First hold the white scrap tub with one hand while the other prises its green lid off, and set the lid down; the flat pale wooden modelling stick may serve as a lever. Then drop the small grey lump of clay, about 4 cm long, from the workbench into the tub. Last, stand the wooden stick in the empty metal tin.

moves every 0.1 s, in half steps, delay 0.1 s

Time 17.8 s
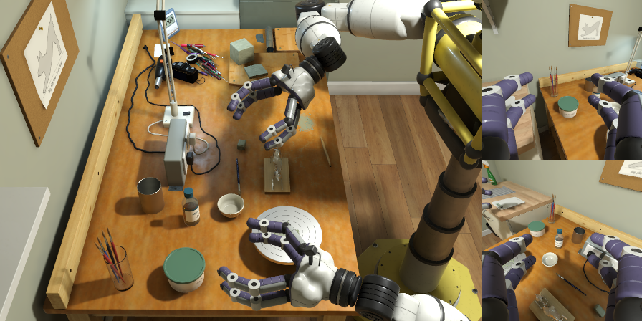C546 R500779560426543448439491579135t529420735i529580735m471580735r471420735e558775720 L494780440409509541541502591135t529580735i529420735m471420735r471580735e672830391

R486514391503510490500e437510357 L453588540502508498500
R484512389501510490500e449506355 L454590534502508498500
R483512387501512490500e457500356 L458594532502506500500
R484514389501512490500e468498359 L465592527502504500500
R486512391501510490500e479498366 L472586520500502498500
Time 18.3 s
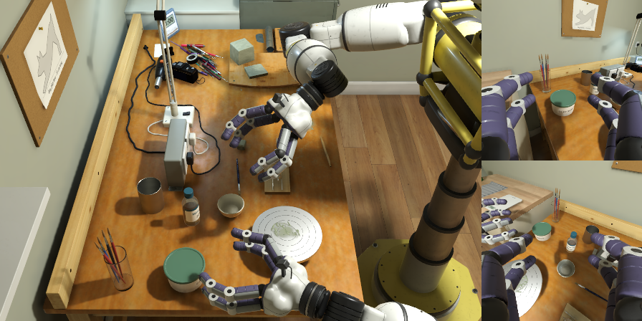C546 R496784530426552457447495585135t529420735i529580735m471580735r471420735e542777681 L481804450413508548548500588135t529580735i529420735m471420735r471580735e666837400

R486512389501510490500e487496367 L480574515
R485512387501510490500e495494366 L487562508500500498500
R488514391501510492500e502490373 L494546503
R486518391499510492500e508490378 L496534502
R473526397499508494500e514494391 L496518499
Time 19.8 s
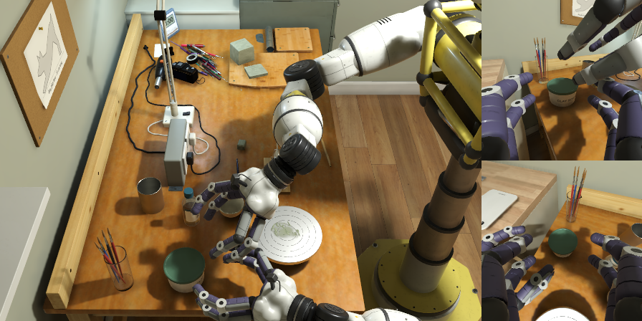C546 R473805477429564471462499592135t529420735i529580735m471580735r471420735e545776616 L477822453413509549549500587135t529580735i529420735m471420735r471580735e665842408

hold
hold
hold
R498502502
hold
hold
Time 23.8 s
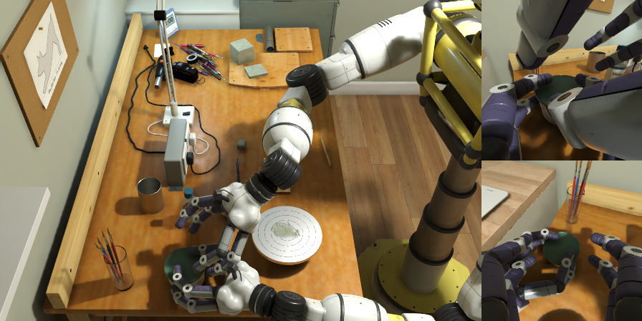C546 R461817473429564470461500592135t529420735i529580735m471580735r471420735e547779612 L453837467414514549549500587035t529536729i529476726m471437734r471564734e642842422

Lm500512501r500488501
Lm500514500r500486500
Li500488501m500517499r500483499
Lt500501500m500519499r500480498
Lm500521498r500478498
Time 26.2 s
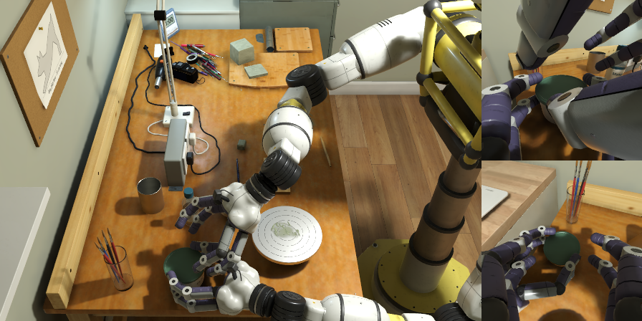C546 R461817473429564470461500592135t529420735i529580735m471580735r471420735e547779612 L453837467414514549549500587108t529571736i529437735m471437735r471563735e642842422

Lt500532495i500479499
Lt500531494i500479498
Lt500527493i500479497
Lt500519495i500479496
Lt500514496i500480495
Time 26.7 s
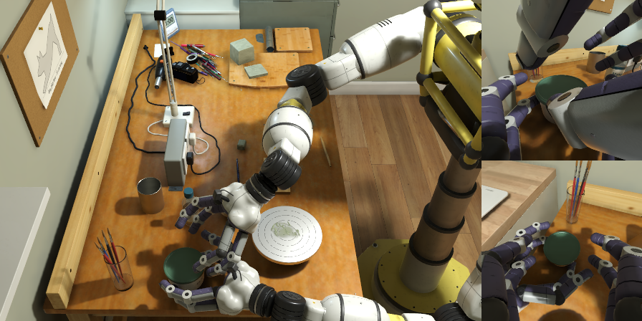C546 R461817473429564470461500592135t529420735i529580735m471580735r471420735e547779612 L453837467414514549549500587184t529615728i529405733m471437735r471563735e642842422

Lt500511497i500480494
Lt500510497i500480493
hold
hold
hold
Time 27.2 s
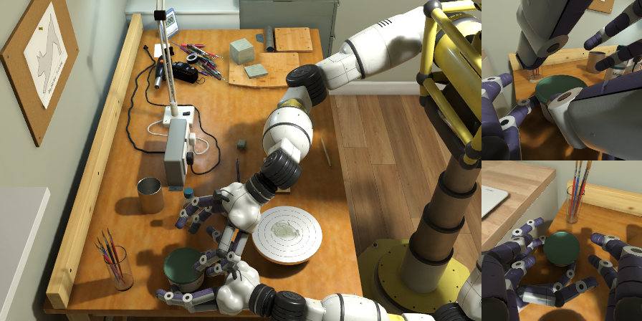C546 R461817473429564470461500592135t529420735i529580735m471580735r471420735e547779612 L453837467414514549549500587202t529632724i529376725m471437735r471563735e642842422

R492508497
R483516492
R472526485
R465532482e509498475
R466534484e509498475
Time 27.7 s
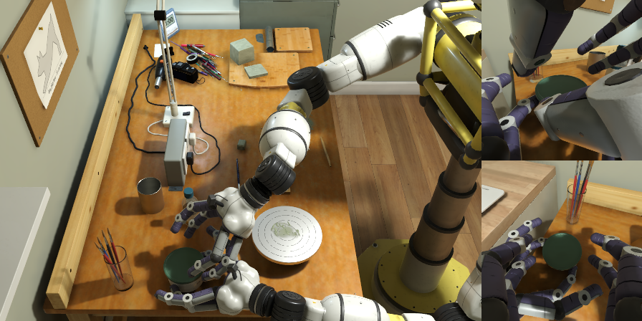C546 R456822471430565471461500592135t529420735i529580735m471580735r471420735e548779609 L453837468414514549549500587202t529632723i529375724m471437735r471563735e642842422

R470528488e509502479 Le499504506
R478522489e508504485
R481518492
R487512494
R491510495
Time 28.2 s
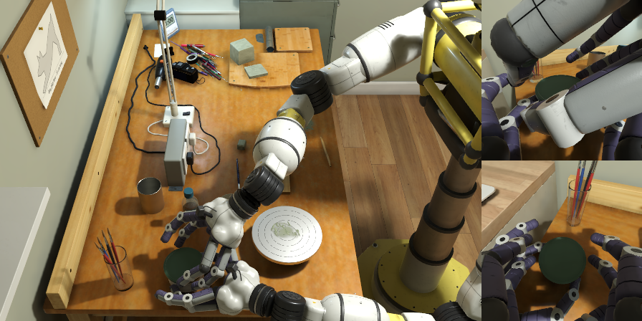C546 R449828468430565471461500592135t529420735i529580735m471580735r471420735e551779603 L452837468414514549549500587202t529632723i529375724m471437735r471563735e642842423

L500500500
R498502500
hold
hold
Rt500509500i500495500m500495500r500505500
Rt500515500i500489500m500489500r500511500
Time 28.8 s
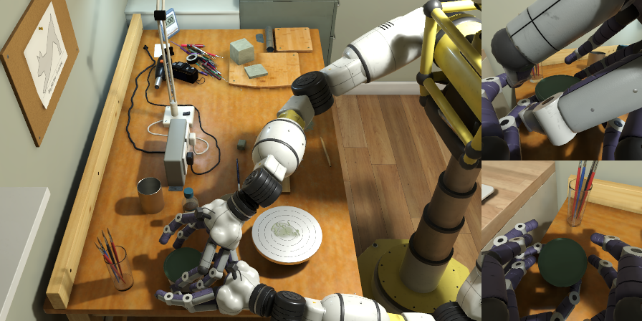C546 R448829467429564470461500592135t529420735i529580735m471580735r471420735e551779602 L452837468414514549549500587202t529632723i529375724m471437735r471563735e642842423

Rt500512500i500489500m500489500r500511500
Ri500489500m500501500r500511500
Rt500504500i500488500r500499500
Rt500501500i500496500m500495500r500504500
Rt500512498i500483498m500475499r500521498
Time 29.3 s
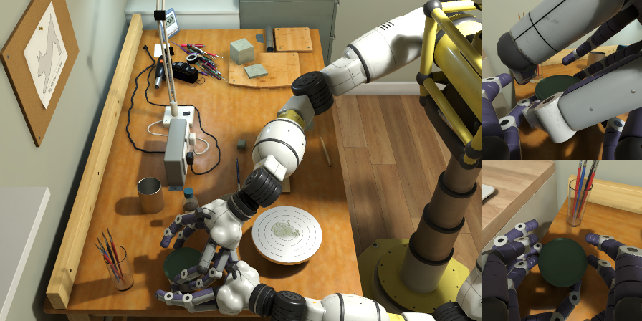C546 R448829467429564470461500592106t529434735i529565735m471577735r471428735e551779602 L452837468414514549549500587202t529632723i529375724m471437735r471563735e642842423

Rt500525495i500466493m500456494r500542494
Rt500534492i500452487m500442488r500557488
Rt500524494i500466490
Rt500481504i500528506m500483500r500514500
Rm500481500r500516500
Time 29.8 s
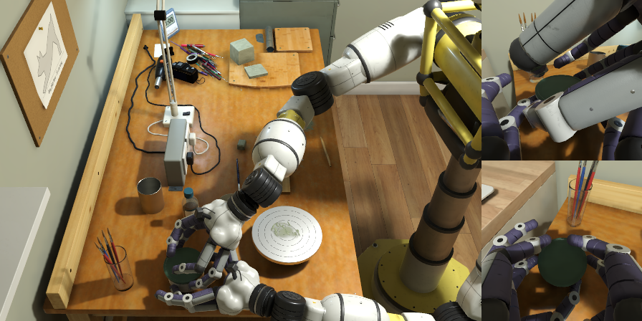C546 R448829467429564470461500592025t529468728i529519724m471573734r471429735e551779602 L452837467414514549549500587202t529632723i529375724m471437735r471563735e642842423

Rt500477505m500478499r500519499
Rm500475499r500522499
Ri500503500m500472498r500525498
Rm500469498r500527498
Rm500467497r500530497
Rm500464497r500532497
Rm500462496r500535496
Rm500459495r500537496
Rm500457494r500539495
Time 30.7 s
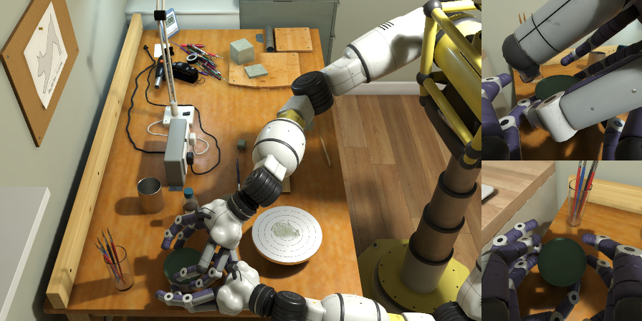C546 R448829468429564470461500592092t529441734i529559734m471572735r471428735e551779602 L452837467414514549549500587202t529632723i529375724m471437735r471563735e642842423

Rm500455493r500542494
Rm500452493r500544494
Rm500450492r500546493
Rm500448491r500548492
Rm500446490r500551491
Rm500443489r500553490
Rm500441488r500555489
Rm500439487r500557488
R500498498m500438486r500559487 L500502502
R500494498r500561486 L500504502
R500492498 L500506500
R500490498 L500508500
R500488498 L500512502
R500488498 L500514502
R500486498 L502516502
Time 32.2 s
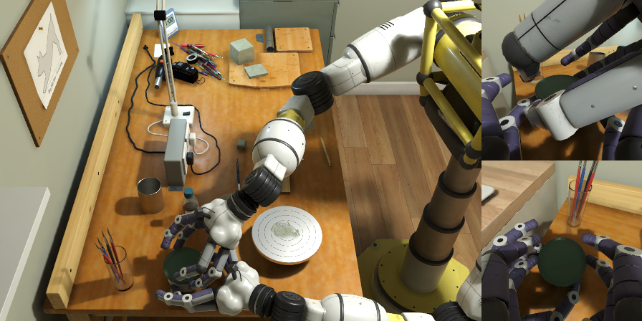C546 R448828467429564470461500592092t529441734i529559734m471572735r471428735e551779602 L452837467414513549549500587202t529632723i529375724m471437735r471563735e642842423

R500492502m500438487r500561487 L502516500
R498498502 L500518500
R498498502
hold
hold
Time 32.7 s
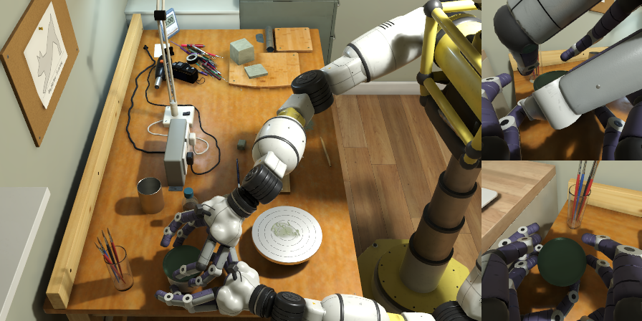C546 R448826467429564470461500592092t529441734i529559734m471572735r471428735e551778602 L452837467414513549549500587202t529632723i529375724m471437735r471563735e642842423

hold
hold
hold
R498502498
hold
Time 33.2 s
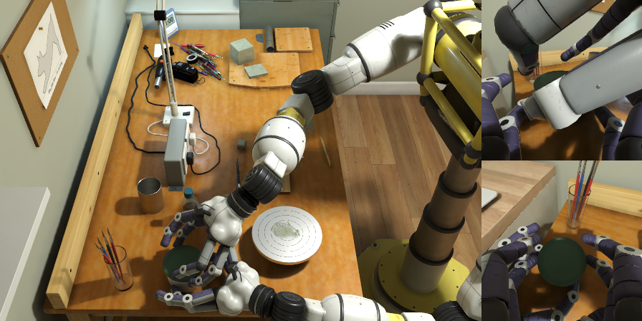C546 R448826467429564470461500592092t529441734i529559734m471572735r471428735e551778602 L452837467414513549549500587202t529632723i529375724m471437735r471563735e642842423

hold
hold
hold
hold
hold
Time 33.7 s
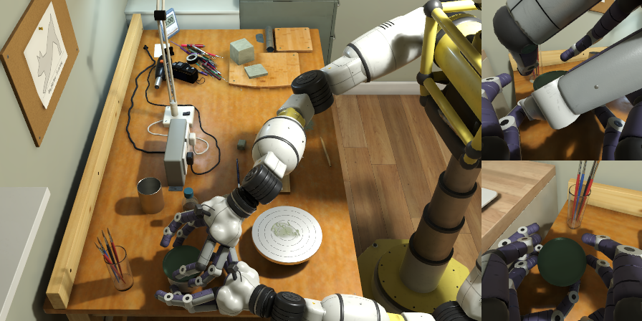C546 R448826467429564470461500592092t529441734i529559734m471572735r471428735e551778602 L452837467414513549549500587202t529632723i529375724m471437735r471563735e642842423

hold
hold
R498488502 L500514502t500505499i500494498m500530495r500469495
R499470506 L500512500t500501500i500499500m500505500r500495500
R502450514e484476516 L500508500t500496501i500504501m500501500r500499500
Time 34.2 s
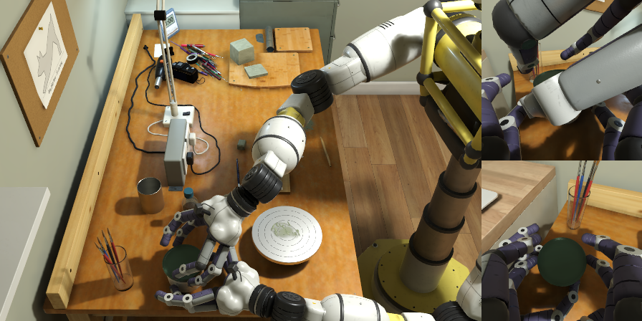C546 R448824468429564470461500592092t529441734i529559734m471572735r471428735e551778602 L452837467414513549549500587202t529635723i529372724m471437735r471563735e642842423

R505438522e479472527 L500504500t500491502i500509502
R518432542e474482550 Lt500491502i500510502
R531434565e469488573 L500500500t500491502i500509501
R529446585500504500500e471496586 Lt500493501i500509501
R521460598500506500500e475504590 Lt500496501m500505500r500495500
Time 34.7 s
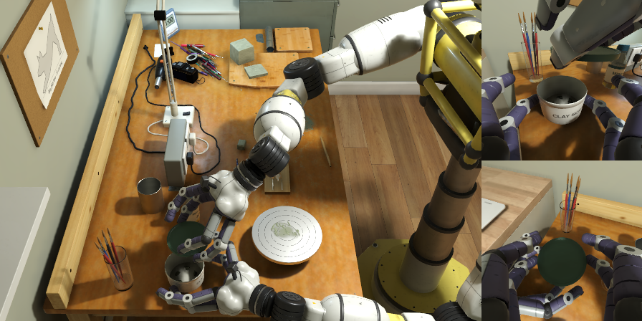C546 R453807479428563470461500592092t529441734i529559734m471572735r471428735e544773614 L453837468414514549549500587202t529623726i529385726m471434735r471566735e642842423

R513472603502506500500e481508589 Lm500506500
R508474606502506500500e483502587 Lm500507500r500494500
R506474606502508500500e487498586 Lm500507500r500493500
R506474606502508500500e491498584 L502500500m500508500r500492500
R506472608502508500500e495498583 L509498495
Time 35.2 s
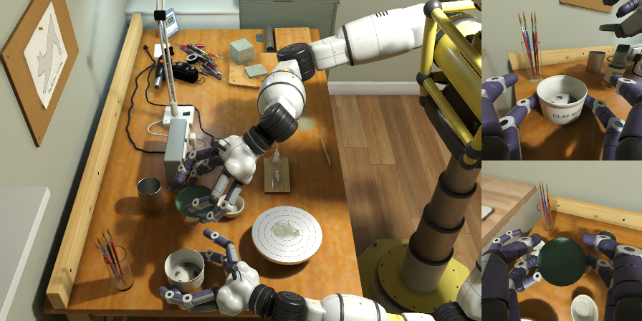C546 R457798508425561473466500594092t529441734i529559734m471572735r471428735e539775641 L453837467414514549549500587202t529620726i529389726m471435735r471566735e642842422

R506476606502508500500e498498579 L521494489m500509500r500491500
R506478606502510502500e500496581 L534488480
R508482610502510502500e505498584 L547484474500500500500m500510499r500490499
R508486608500508500500e509498584 L560476468498500498500r500489499
R506490608500510500500e513502585 L568464463498502496500m500511499
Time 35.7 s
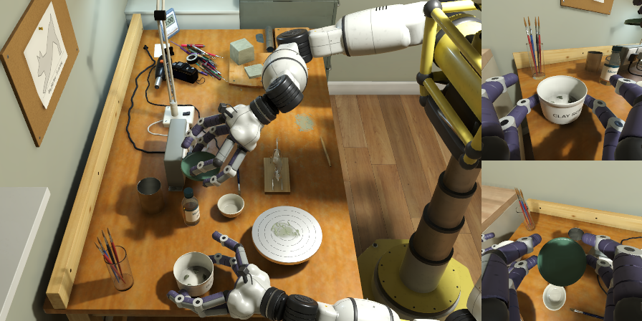C546 R459791537422559477472500596092t529441734i529559734m471572735r471428735e539776666 L461835462413515548548500588202t529620726i529389726m471435735r471566736e649843418

R506498612502510502500e517502587 L574454460495502491500m500511499r500488499
R508504610502508502500e521502586 L570444461492502485500m500512499
R506510610502508502500e527508587 L564438464490504481500r500487499
R506516610502510502500e531508587 L560438466489504479500m500513499
R506522610500510502500e536504588 L552442469489504481500r500486498
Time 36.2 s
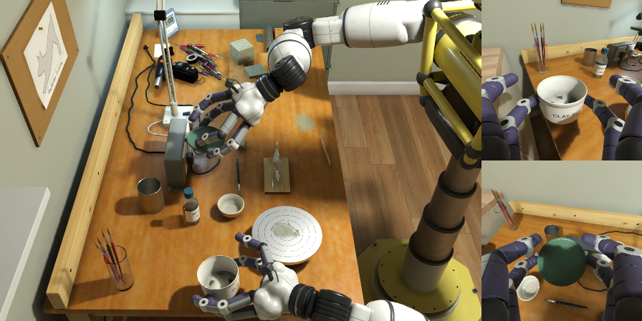C546 R461791568419556482478500598092t529441734i529559734m471572735r471428735e545778692 L481822452416529546548500588202t529620726i529389726m471435735r471565736e662836400

R510526606500508500500e542508589 L542456478492504485500m500514498
R508534608502508500500e546506587 L528470484494504489500r500485498
R508536606502508502500e551508586 L519478489497504492500m500515498
R507542604500508502500e555506584 L511486494498502496500r500484499
R507546602500508502500e559506581 Lm500515499
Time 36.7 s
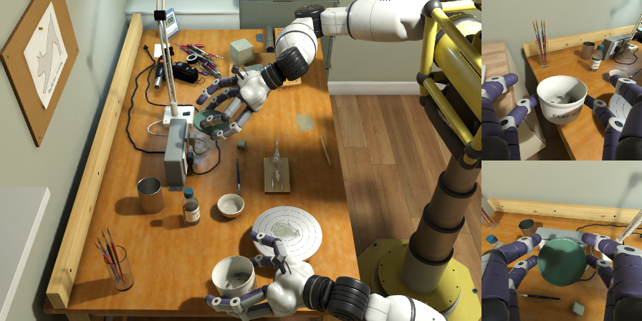C546 R464798597417554487484500599092t529441734i529559734m471572735r471428735e558780718 L490812446420540545549500587202t529620726i529389726m471435735r471565735e664825388

R507548604500508502500e563504581 Lm500516499
R509548602500508502500e565498578 Lr500483498
R509546600500508502500e566494574 Lm500517498
R509546598500506502500e568490570 Lr500482498
R509550598500506502500e567486564 Lm500518498
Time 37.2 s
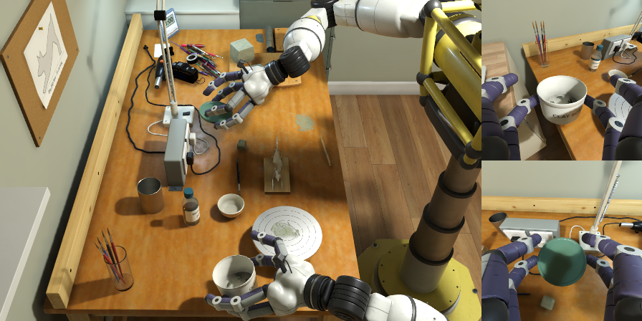C546 R466811625415552492491500600092t529441734i529559734m471572735r471428735e576780740 L490812446420541545549500587202t529620726i529389726m471435735r471565735e664824388

R508556594500506502500e566488558
R505568582500506502500e556492545 Lr500481498
R502580560e544508529 Lm500519498
R497578537e531534506 Lr500480498
R496566517502502500500e525558493 Lm500520498
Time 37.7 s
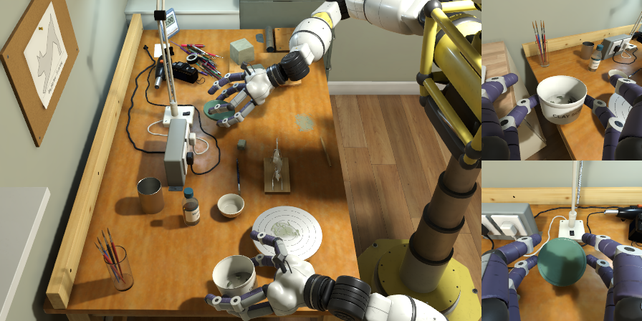C546 R467829647414550495494501600092t529441734i529559734m471572735r471428735e593778755 L490812446420541545549500587202t529620726i529389726m471436735r471565735e664825388

R497548504e518558486
R498540500e514552484 L500500498r500479498
R496530499e511540489 Lm500521498
R498522498e509530491 L500500500r500478498
R498510500 Lm500522498
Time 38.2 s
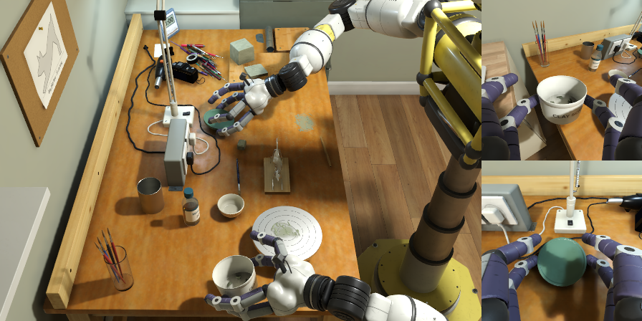C546 R466841648414550496495500600092t529441734i529559734m471572735r471428735e599791753 L490812446420541545549500587202t529620726i529389726m471436735r471565735e664825388

Lr500478498
hold
Lm500523498r500477498
hold
Lr500476498
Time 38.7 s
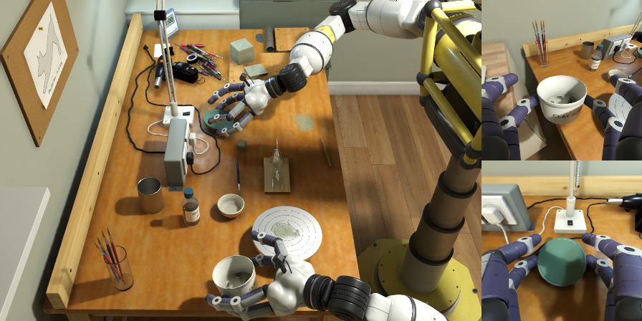C546 R466841648413550496495500600092t529441734i529559734m471572735r471428735e599792752 L490812446420541545549500587202t529620726i529389726m471436735r471565735e664824388

Lm500524497
Lr500476497
Lr500475497
Lm500525497
hold
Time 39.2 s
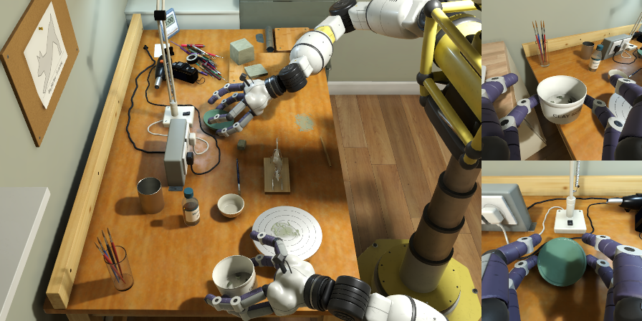C546 R466841648413550496495500600092t529441734i529559734m471572735r471428735e599792752 L490812446420541545549500587202t529620726i529389726m471436735r471564736e664824388

hold
Lr500474496
Lm500526496
hold
Lr500474496
Lm500527496r500473496
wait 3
Lm500528496r500472495
hold
hold
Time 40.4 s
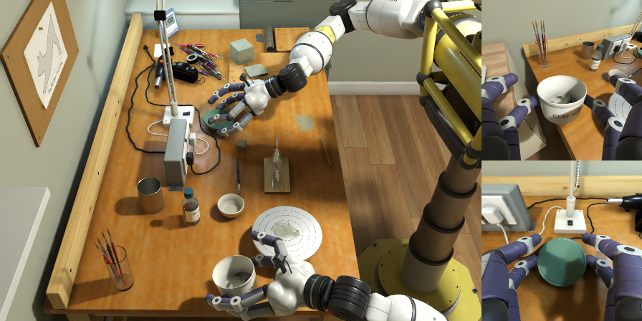C546 R466841648413550496495500600092t529441734i529559734m471572735r471428735e599792752 L490812446420541545549500587202t529620726i529389726m471436735r471564735e664824388

Lr500472495
Lm500529495
Lr500471495
Lm500530495
hold
hold
Lm500530495
Lr500470495
Lm500531495
hold
hold
R500500500500500500500 Lr500469495
Lm500532495
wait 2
Rt500494500i500506500m500443488r500557488 L498500500
Rt500482500i500518500m500454493r500546493 L491504505500500502500r500468495
Rt500479500i500522500m500460495r500540495 L479508513502500504500m500533495
Rm500462496r500538496 L466512520505500505500m500533494
Rm500464496r500536496 L455514524505500509500
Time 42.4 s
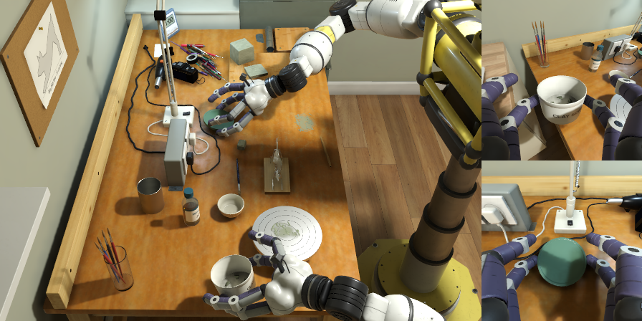C546 R466841648413550496495500600124t529425735i529574735m471572735r471428735e599792752 L488813448420539545549500587202t529620726i529389726m471436735r471564735e662825389

Rt500498500m500465496r500535496 L443518530506498511500
Rm500467497r500533497 L432522537508498515500m500534494r500467494
Rm500469497r500531497 L425526544508498517500e458540566
Rm500471497r500529498 L425528542508498517500e457538570
Rm500472498r500527498 L425532542508498515500
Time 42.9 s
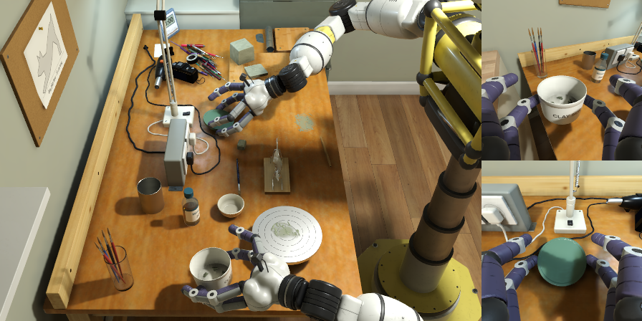C546 R466841648413550496495500600137t529419734i529582734m471572735r471428735e599792752 L471818457417528548550500587202t529620726i529389726m471437735r471564735e652833402

Rm500474498r500526498 L428538540508496515500r500466494
Rm500476498r500524498 L444550533507496511500
Rm500478498r500522499 L461556523505496507500m500535494
Rm500480499r500521499 L477550511
Rm500481499r500519499 L487544506500496502500
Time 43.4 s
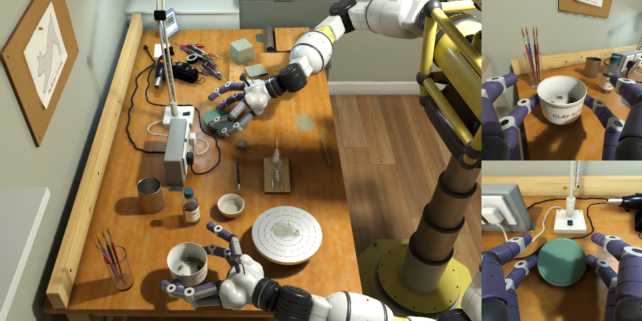C546 R466841648413550496495500600137t529419734i529582734m471573735r471427735e599792752 L455828466415515550550500586202t529620726i529389726m471437735r471564735e642839417

Rm500483499r500517499 L494534503r500465494
Rm500485499r500515499 L496528502
Rm500486499r500514499 L498520500m500536494
Rm500488500r500512500 L498514500
Rm500489500r500510500
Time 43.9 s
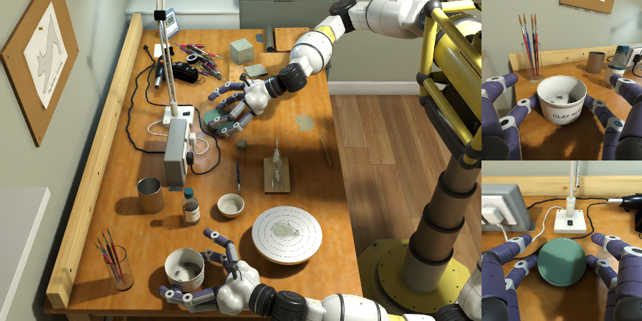C546 R466841648413550496495500600137t529419734i529582734m471573735r471427735e599792752 L453837468414514549549500587202t529620726i529389726m471437735r471564735e642841421

Rm500491500r500509500 Lr500464494
Rm500493500r500507500
Rm500494500r500506500 L500504500
Rm500496500r500504500
Rm500497500r500502500 Lm500537493
